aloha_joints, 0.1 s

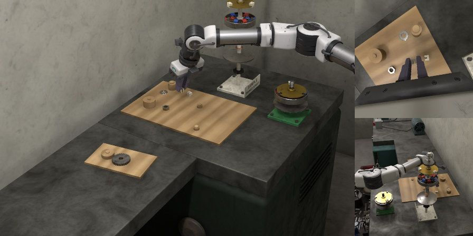R joints 39 95 -93 61 -101 77 54, 955 -141 918, 30 -18 -94, -50 -86 0, 15. Torso joints 617. Base. Camera 306 1464 1856, 33 -79 -52, -93 -37 -3
[0.686, 1.656, -1.625, 1.062, -1.755, 1.347, 0.935, 0.14, 0.617, 0.000, 0.000, 0.000]

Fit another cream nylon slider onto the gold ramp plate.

[0.834, 1.696, -1.604, 1.340, -1.738, 1.381, 1.017, 0.09, 0.617, 0.000, 0.000, 0.000]
